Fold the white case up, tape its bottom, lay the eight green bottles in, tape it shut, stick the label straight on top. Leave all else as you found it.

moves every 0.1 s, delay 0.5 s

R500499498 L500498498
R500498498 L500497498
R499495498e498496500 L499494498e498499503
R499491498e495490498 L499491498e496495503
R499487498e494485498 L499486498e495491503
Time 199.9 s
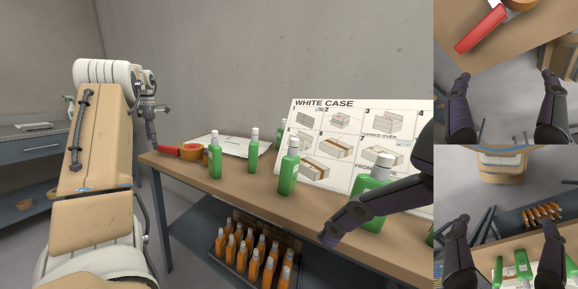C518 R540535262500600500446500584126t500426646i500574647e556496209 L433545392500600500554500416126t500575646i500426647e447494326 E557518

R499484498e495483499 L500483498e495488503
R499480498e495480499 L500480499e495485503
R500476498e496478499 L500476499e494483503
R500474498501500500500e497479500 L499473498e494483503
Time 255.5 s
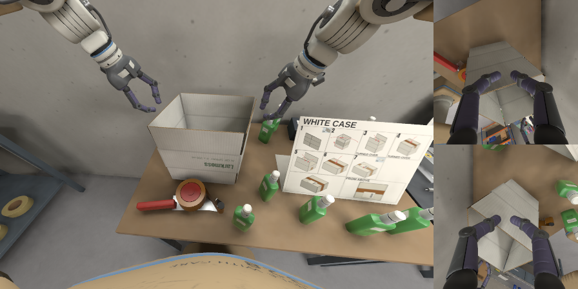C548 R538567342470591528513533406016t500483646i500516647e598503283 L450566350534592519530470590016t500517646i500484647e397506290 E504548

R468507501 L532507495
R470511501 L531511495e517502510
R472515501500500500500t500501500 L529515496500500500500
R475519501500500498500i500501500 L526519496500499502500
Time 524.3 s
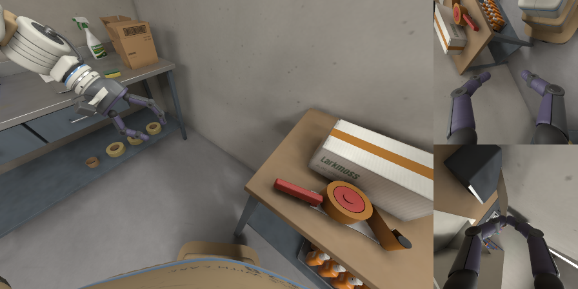C548 R731568274590535475543418538000t500493645i500506646e641533241 L457565321562578496424560475055t500536646i500464646e380529286 E504548

hold
R499498499e500508497
Re500509497
hold
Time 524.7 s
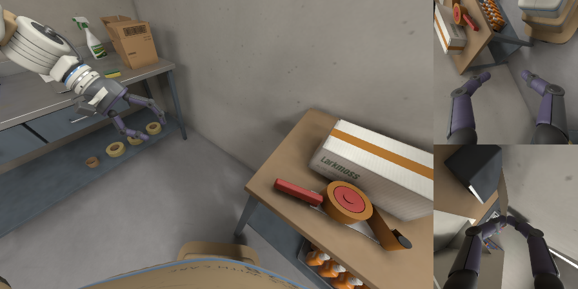C548 R731568274590535475543418538000t500494645i500507646e642536239 L457565321562578496424560475055t500536646i500464646e380529286 E504548

Re500506498
hold
Re500509497
hold
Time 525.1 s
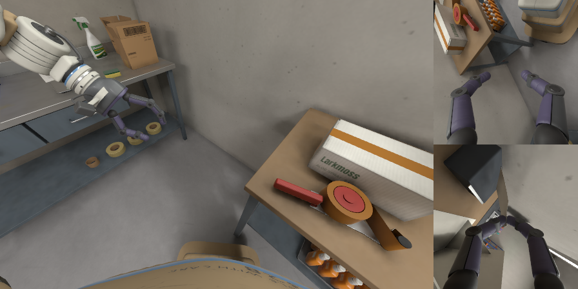C548 R731568273590535475543418538000t500494645i500507646e642540237 L457565321562578496424560475055t500536646i500464646e380529286 E504548

Re500509497
Re500510496
hold
Re499510497
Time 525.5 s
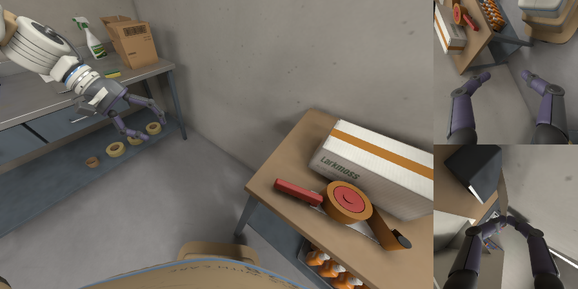C548 R731568274590535475543418538000t500494645i500507646e642542236 L457565321562578496424560475055t500536646i500464646e380529286 E504548

Re499512496
Ri500494497e499512496
Re499513496
hold
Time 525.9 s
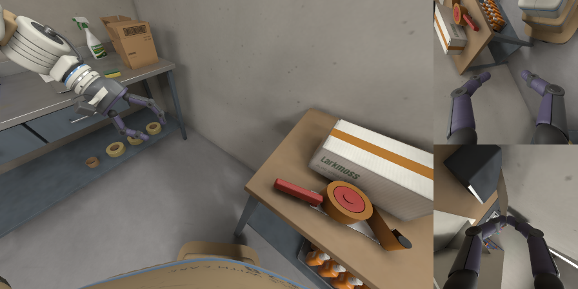C548 R731568274590536475543418539000t500494645i500507646e642545234 L457565321562578496424560475055t500536646i500464646e380529286 E504548

R495496500500499499500e499510496 L499498499501501500500t500491500i500508500
R487489506500496500500e499509495 L498496501503505501500t500488500i500512500e503492502
R477484512501492501500t500504498i500493497 L496495503506509502500t500491500i500509500e504485501
R467479518501486501500i500494497 L495494505509512503500t500489497i500516496e507479501
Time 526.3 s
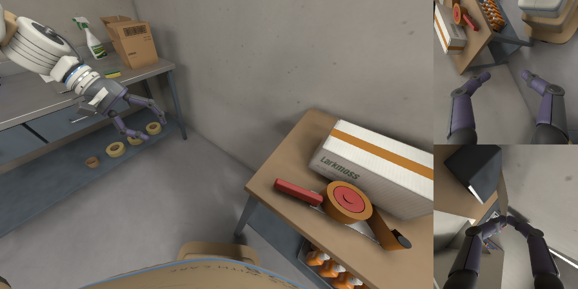C548 R731568274590536475543418538000t500494645i500507646e642550232 L457565321562578496424560475055t500536646i500464646e380529286 E504548

R459478520502481501500t500505498i500492497 L495493507511515504500t500498500i500502500e509475501
R455478522502478501500t500506497i500490495 L495492508512517504500t500486496i500518494e510475501
R455481523502477502500t500507497i500489495 L495491507512516504500t500502501i500497502e511475500
R455483526502477502500t500508496i500487494 L494492508512516504500e511474498
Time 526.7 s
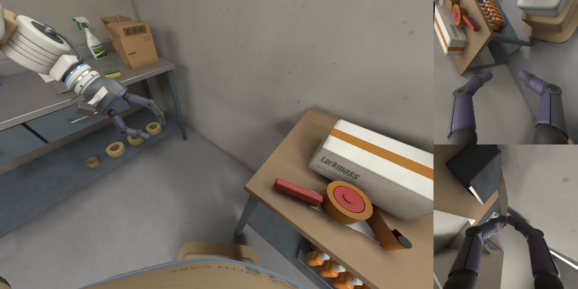C548 R728565276591536479542418540000t500494645i500507646e641554230 L457564321561579495422560481038t500527646i500472647e381526286 E504548

R453485528502476501500t500509496i500486493 L494492508512517504500e512473497
R453487529502477501500e460535560 L494492508512517504500e512474496
R454488528502479501500 L495491507512516504500e512476495
R452488528502478501500i500485493 L495491507513517505500e513476494
